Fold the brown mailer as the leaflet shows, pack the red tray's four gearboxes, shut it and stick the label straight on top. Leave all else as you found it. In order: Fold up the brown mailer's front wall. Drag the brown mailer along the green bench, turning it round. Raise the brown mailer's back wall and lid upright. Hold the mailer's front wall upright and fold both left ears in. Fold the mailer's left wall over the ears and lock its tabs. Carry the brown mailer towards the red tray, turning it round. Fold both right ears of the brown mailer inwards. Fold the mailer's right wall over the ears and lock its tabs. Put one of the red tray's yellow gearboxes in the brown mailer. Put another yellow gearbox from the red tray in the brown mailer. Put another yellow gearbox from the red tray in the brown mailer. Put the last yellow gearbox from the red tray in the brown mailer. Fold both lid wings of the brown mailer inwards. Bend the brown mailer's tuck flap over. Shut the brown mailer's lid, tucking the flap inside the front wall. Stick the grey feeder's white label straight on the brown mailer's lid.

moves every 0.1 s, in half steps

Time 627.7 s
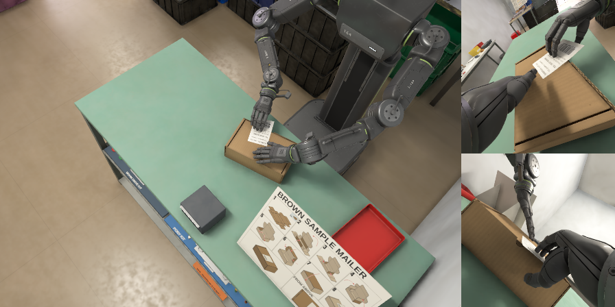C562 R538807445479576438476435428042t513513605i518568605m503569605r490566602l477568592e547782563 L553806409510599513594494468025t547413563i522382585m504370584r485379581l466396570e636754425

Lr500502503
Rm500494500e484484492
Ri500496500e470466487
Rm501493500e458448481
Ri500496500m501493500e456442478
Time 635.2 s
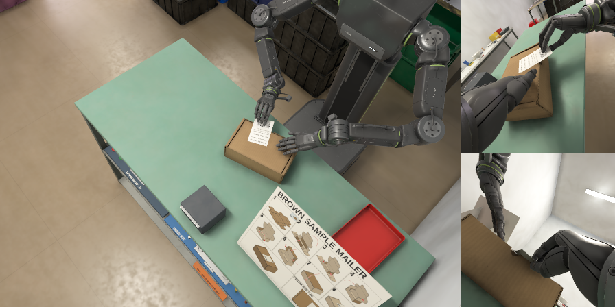C562 R541803448472547416486412456000t513535604i518545605m504545605r490543602l477541592e545780566 L576806423506599515600495493024t547413563i522382585m504371585r485378582l466396570e670760414

R501502502 Li500498497m499504504
Lm499503503r499500500
Lm499504503r499499500
Lm498505505
Lr500501501
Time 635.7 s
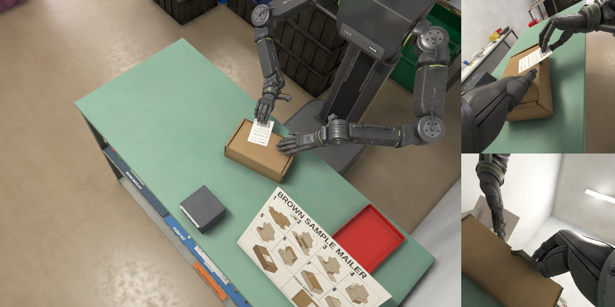C562 R541803448472547416486411456000t513535604i518545605m504545605r490543602l477541592e545780566 L576807423506599515600495493024t547413563i522382585m504371585r485378581l466396570e670760414

Lm498504505r500502503
Lm498505506
R500498500
R500494500 Lm499505505r500503503
R500488500 Lr500504503
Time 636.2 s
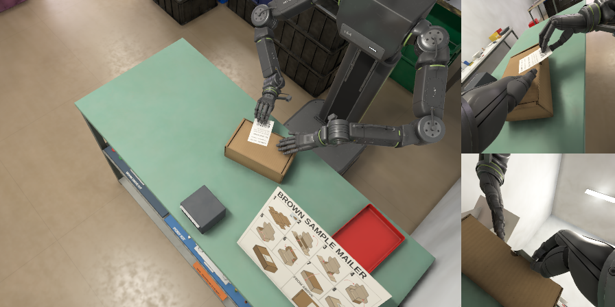C562 R541803448472547416486412456000t513535604i518545605m504545605r490543602l477541592e545780566 L575806423505599515600496493024t547413563i522382585m504371586r485378582l466396570e670760414

R500486500 Lr500503502
R500484500 Lr500501501
R502484499t502511496m500498499 Lr500502502
R500484497
R500486497498500501500 Lr500502502
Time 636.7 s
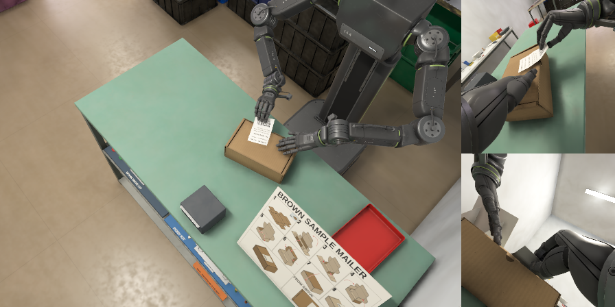C562 R541800448472547416485412455000t513536603i518545605m504544605r490541602l477541592e544779566 L575806423505599515600496493024t547413563i522382585m504371586r485379582l466396570e670760414

R499486496 Li500501500r500501501
R500486497496500501500 Li501498497
R499486496
R499486496 Lm499505505r500501502
R499486496498500501500 Li500497496
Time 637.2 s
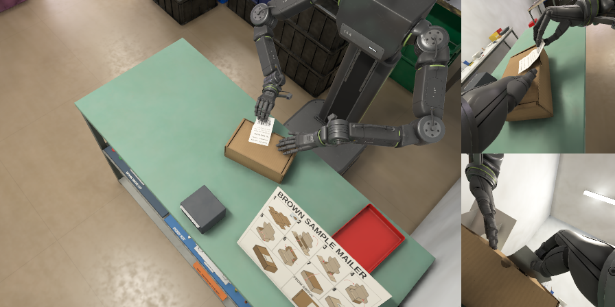C562 R541797447472545415486411457000t513536603i518545605m503545605r490540601l477541592e544778565 L575806423506599515600495493024t547413563i522382585m504371585r485378582l466396570e670760414

R499486496497500502500e492494493
R499486496 Lm498505506e493494498
R499486496496500501500t501509497m500496498r500501500 Lr500501501
R499486496496500501500
R499486496496500501500
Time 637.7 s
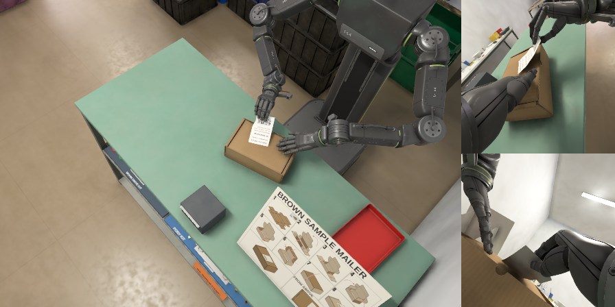C562 R540794446472543414486410459000t513536603i518545605m503545605r490540601l477541592e543778564 L575806423505599515600496493024t547413563i522382585m504371586r485378582l466396570e671760414

R499486496496500501500 Lm499505505
R499486496496500501500
R499488496496500501500
R498488494495500504500 Li500501500
R498488494 Li500498497
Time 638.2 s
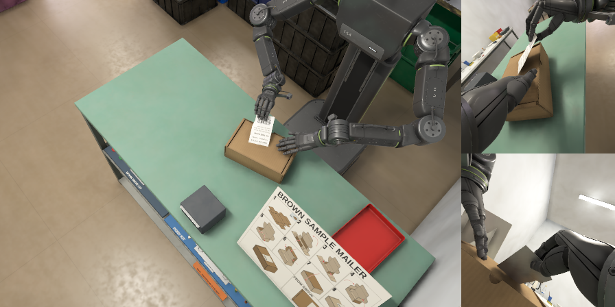C562 R540791444471540413487408462000t513536604i518545605m503545605r490541601l477541592e543778563 L575806423505599515600496493024t547413563i522382585m504371586r485378582l466396570e671760414

R498488494494500502500
R498488494
R500488493496500501500
R500488493497500502500
R500492497
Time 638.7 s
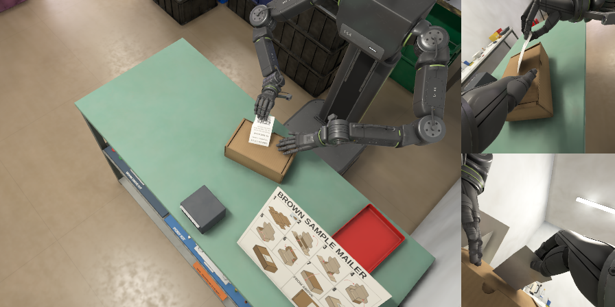C562 R539789443471537412489407465000t513536604i518545605m503545605r490541601l477541592e543778562 L575806423505599515600496493024t547413563i522382585m504371586r485378582l466396570e671760414

hold
hold
hold
R500492497496500501500
R499484496494500502500
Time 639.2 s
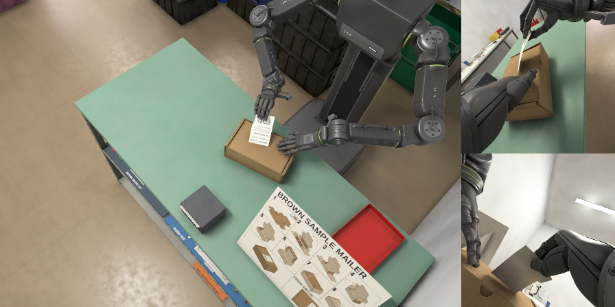C562 R539788443471536411489407466000t513536604i518545605m503545605r490541601l477541592e543778562 L575806423505599515600496493024t547413563i522382585m504371586r485378582l466396570e671760414

R498478494491500502500
R498476491491502502500
R497468482491508504500
R494462472491514504500 Lr500502501
R492470459494520502500 Li500501500m498505506
